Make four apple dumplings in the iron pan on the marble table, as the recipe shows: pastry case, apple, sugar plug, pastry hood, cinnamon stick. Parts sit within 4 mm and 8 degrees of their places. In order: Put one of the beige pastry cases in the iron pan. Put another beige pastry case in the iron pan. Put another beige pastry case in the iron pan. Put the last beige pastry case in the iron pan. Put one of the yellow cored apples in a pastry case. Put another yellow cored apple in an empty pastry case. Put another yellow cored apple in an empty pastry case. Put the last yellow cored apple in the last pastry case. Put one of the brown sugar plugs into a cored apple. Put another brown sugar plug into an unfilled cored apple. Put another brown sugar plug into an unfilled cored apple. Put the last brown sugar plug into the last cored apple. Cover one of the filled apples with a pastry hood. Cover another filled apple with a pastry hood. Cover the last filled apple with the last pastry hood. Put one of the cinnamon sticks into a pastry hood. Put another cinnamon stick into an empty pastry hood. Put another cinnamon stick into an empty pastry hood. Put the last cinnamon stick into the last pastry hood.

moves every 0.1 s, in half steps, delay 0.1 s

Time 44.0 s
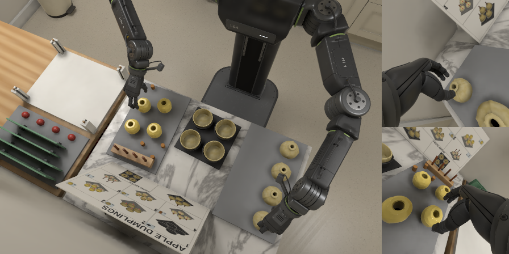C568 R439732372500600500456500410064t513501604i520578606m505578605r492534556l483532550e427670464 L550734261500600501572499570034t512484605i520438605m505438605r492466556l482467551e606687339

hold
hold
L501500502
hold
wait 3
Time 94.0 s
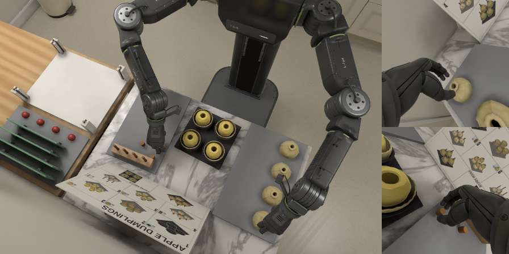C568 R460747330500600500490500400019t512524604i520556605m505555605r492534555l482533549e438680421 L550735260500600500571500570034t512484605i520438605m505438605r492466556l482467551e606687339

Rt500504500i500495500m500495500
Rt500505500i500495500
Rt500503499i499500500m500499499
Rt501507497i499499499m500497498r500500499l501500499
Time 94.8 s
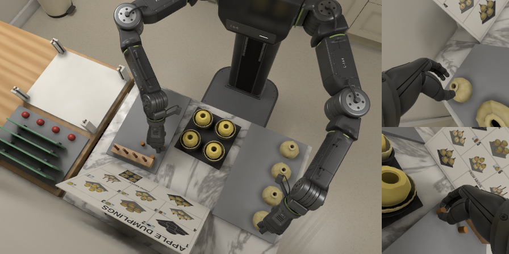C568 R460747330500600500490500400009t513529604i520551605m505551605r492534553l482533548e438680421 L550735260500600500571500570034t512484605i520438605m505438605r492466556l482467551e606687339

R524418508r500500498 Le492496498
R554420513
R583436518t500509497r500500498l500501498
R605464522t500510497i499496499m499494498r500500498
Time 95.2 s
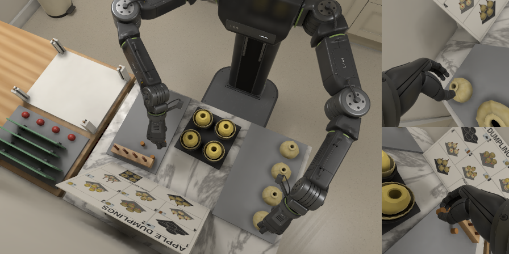C568 R464735331500600500490500400010t513528604i520550605m506551605r492534551l482533546e437673422 L550735260500600500571500570034t512484605i520438605m505438605r492466556l482467551e606687339

R611484523t501511497r500500498
R597498520i499495499r500501498l500501498
R573506517
R544508512
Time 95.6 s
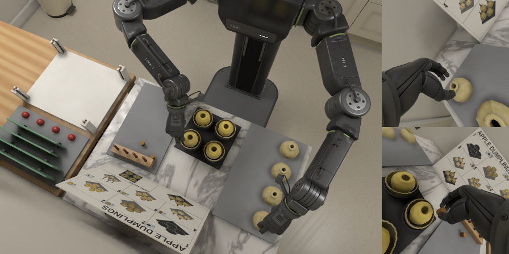C568 R481731334500600500490500400009t513529604i520551605m505551605r492534549l482534544e440670418 L550735260500600500571500570034t512484605i520438605m505438605r492466556l482467551e606687339

R522508507
R507506503t500507498i500497499m500495498r499501499
R499504503
hold
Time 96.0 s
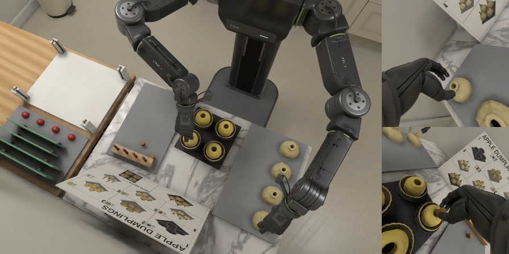C568 R487732335500600500490500400009t512529604i520550605m505551605r492535548l482535543e441671416 L550735260500600500571500570034t512484605i520438605m505438605r492466556l482467551e606687339

R499500503i499497499
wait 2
R499500503
R499504503
R499510503
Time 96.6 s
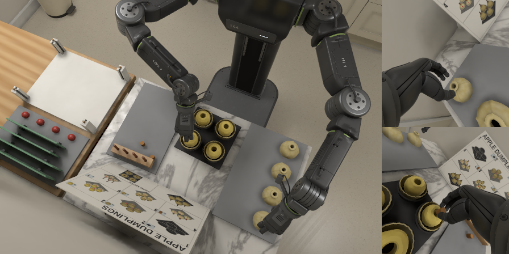C568 R487733335500600500490500400009t512529604i520550605m505551605r491536547l482535543e441671416 L550735260500600500571500570034t512484605i520438605m505438605r492466556l482467551e606687339

R499516503
R501518502
R501518502
R499512503
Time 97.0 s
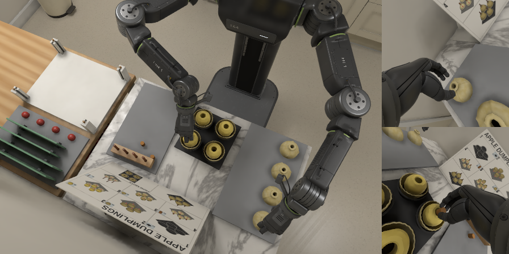C568 R487735335500600500490500400009t512529604i520550605m505551605r491536547l482535543e441673416 L550735260500600500571500570034t512484605i520438605m505438605r492466556l482467551e606687339

R499508503t499505498i500498499m500497498
Rt500502500i500499500m500499500
R499502503t500499500i500501500m500501500
Ri500502500m500501500
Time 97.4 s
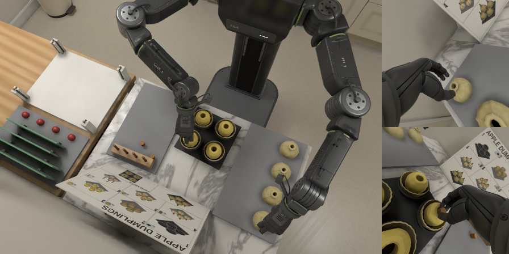C568 R487737335500600500490500400010t512528604i520550605m505551605r491536547l482535543e442674415 L550735260500600500571500570034t512484605i520438605m505438605r492466556l482467551e606687339

Rt500498500i500502500m500502500
Rt500497500i500503500m500502500
Rm500503500
Rt501497500i500501500
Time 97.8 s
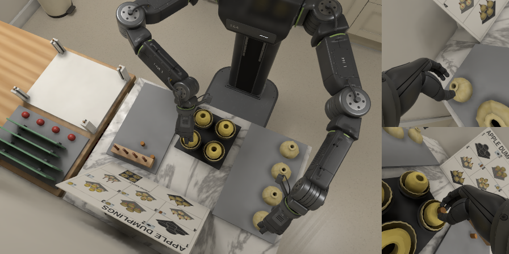C568 R487737335500600500490500400014t512527605i520553605m505553605r491536547l482535543e441674415 L550735260500600500571500570034t512484605i520438605m505438605r492466556l482467551e606687339

hold
R499496503
R491478501t500501500
R478460500t499500500
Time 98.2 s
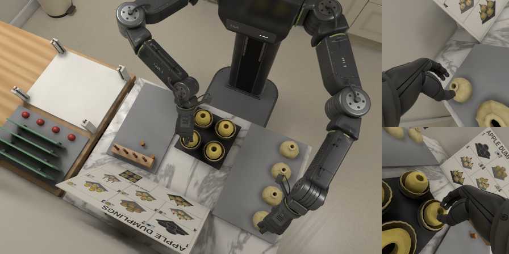C568 R487737335500600500490500400018t513524605i520554605m505555605r491536547l482535543e441674415 L550735260500600500571500570034t512484605i520438605m505438605r492466556l482467551e606687339

R444452498m500499500r500498502l500499501e484472527
R412458497t500497500i500503500m500502500r500498505l500498504e477476539
R384472494l500499503e473488546
R372486495i500503500l501499505e475500542
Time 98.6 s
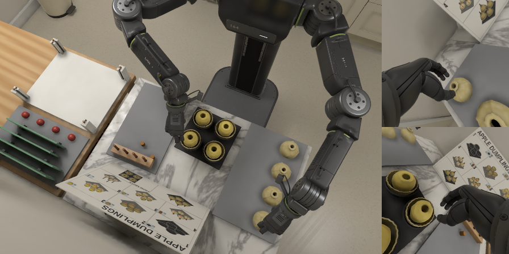C568 R477730334500600500490500400021t512523605i520555605m505556605r491534550l482533545e439670420 L550735260500600500571500570034t512484605i520438605m505438605r492466556l482467551e606687339

R367496494r500500502
R368502495l501500503
R372516495r500500502
R385532496l500500501
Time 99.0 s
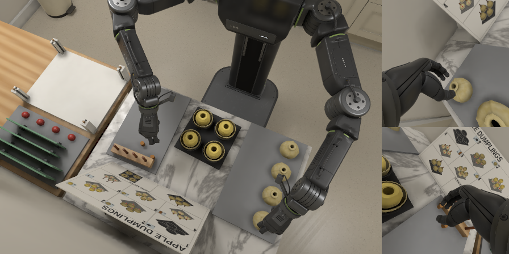C568 R454729333501600501490501400023t512521605i520558605m505557605r491534553l482533549e435671427 L550735260500600500571500570034t512484605i520438605m505438605r492466556l482467551e606687339

R417550497r500500502
R451556498e503526493
R479544501
R494526502
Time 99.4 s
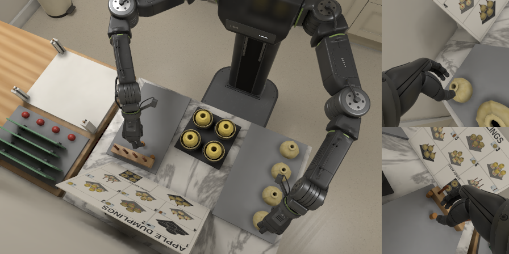C568 R440738332501600500490500400024t512521605i520558605m505557605r491534555l482533550e434676429 L549735260500600500571500570034t512484605i520438605m505438605r492466556l482467551e606687339

hold
R502504503
R501502502
hold
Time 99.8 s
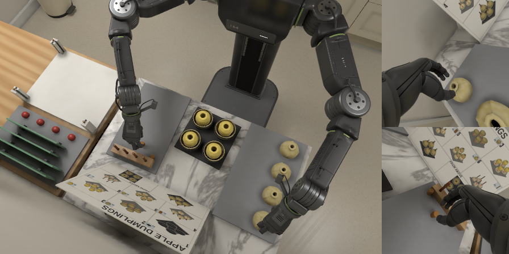C568 R440740332500600500490500400024t512521605i520558605m505557605r491534555l482533550e434677428 L550735260500600500571500570034t512484605i520438605m505438605r492466556l482467551e606687339

R501500502
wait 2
R502512503
R502526503
R501534502
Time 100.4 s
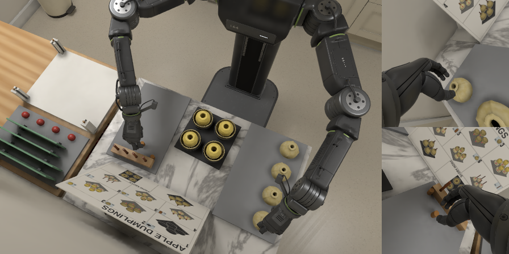C568 R440741332500600500490500400024t512521605i520558605m505557605r491534555l482533550e434677428 L550735260500600500571500570034t512484605i520438605m505438605r492466556l482467551e606687339

R501530502
R501522502
R502514503
R502508503
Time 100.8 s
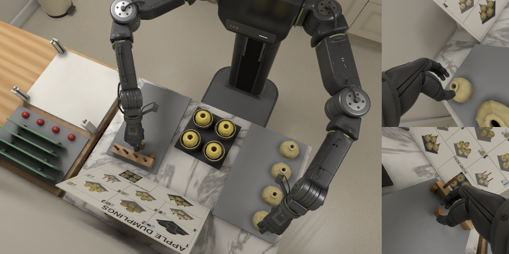C568 R440746332500600500490500400024t512521605i520558605m505557605r491534555l482533550e434680427 L550735260500600500571500570034t512484605i520438605m505438605r492466556l482467551e606687339

R502504503t500503500i500498500m500497500
R501502502t500505500i500495500m500495500
R501502502t500505500m500495500
Rt500505500i500495500m500495500
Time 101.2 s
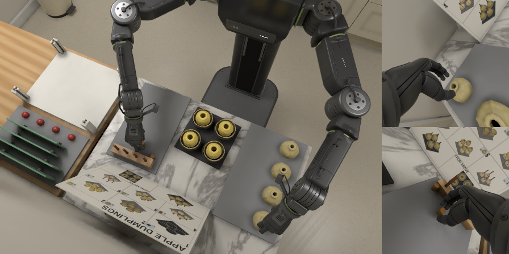C568 R440747332500600500490500400019t513524605i520556605m505555605r491534555l482533550e434681427 L550735260500600500571500570034t512484605i520438605m505438605r492466556l482467551e606687339

Rt500505500i500495500m500495500
Rt500505500i500495500
Rt500504499i499499500m500498499
Rt501508497i499498499m500496498r500500498l500500498
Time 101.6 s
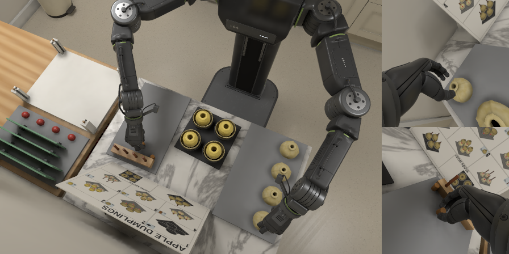C568 R440748332500600500490500400011t513527605i520550606m505551606r491534555l482533550e434681427 L550735260500600500571500570034t512484605i520438605m505438605r492466556l482467551e606687339

R501496502t501509496m500496497l501500498
R501480502t501510497i499495499m500493498r500500497
R502458503t500510497i499494498l501501498
R513428508m500493498r500500498
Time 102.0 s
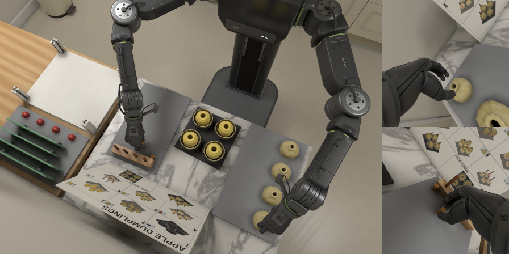C568 R440747332500600500490500400009t513529604i520551606m505550605r491534553l482533548e434681427 L550735260500600500571500570034t512484605i520438605m505438605r492466556l482467551e606687339

R528410513r500500498l500500498e494456513
R557412525t500511497m500494497r500500498l500500498e493454519
R586432537t500513496m500493496r500500498e495458518
R610458548i499494498r500501498l500500498
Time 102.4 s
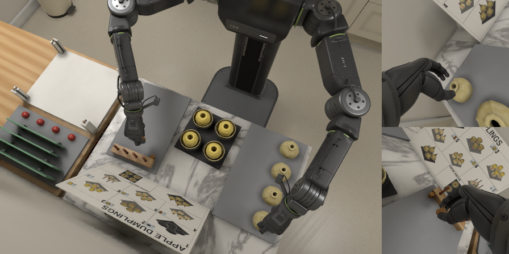C568 R444734334500600500490500400009t513528604i520550605m505550606r492534551l482533546e433674430 L550735260500600500571500570034t512484605i520438605m505438605r492466556l482467551e606687339

R619480551r500501498l500501498
R623492553m499493497
R624498555r500501498
R624500555e509494480
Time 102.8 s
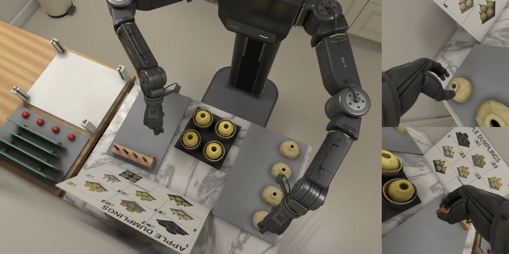C568 R463729342500600500490500400009t513528604i520550605m506550605r492534548l482534543e432670432 L550735261500600500571500570034t512484605i520438605m505438605r492466556l482467551e606687339

R626500554e514490470
R623502553
R619504551
R599512543
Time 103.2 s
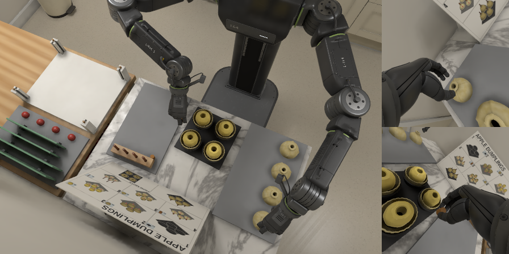C568 R484729351500600500490500400009t513528604i520550605m505550605r492535547l482534543e434669428 L550735261500600500571500570034t512484605i520438605m505438605r492466556l482467551e606687339

R574518533
R543518522
R520514513
R506508506
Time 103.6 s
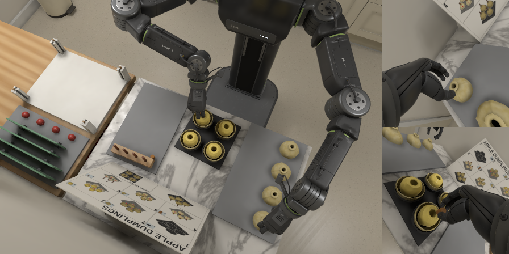C568 R498731357500600500490500400009t513528604i520550605m505550605r492535547l482534543e438671421 L550735260500600500571500570034t512484605i520438605m505438605r492466556l482467551e606687339

hold
hold
hold
hold
R500502500
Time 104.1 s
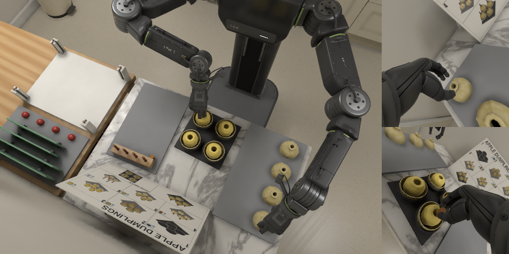C568 R499732357500600500490500400009t513528604i520550605m505550605r492535547l482534543e438671421 L550735260500600500571500570034t512484605i520438605m505438605r492466556l482467551e606687339

R502504499
R502512499
R501516502
R501520502
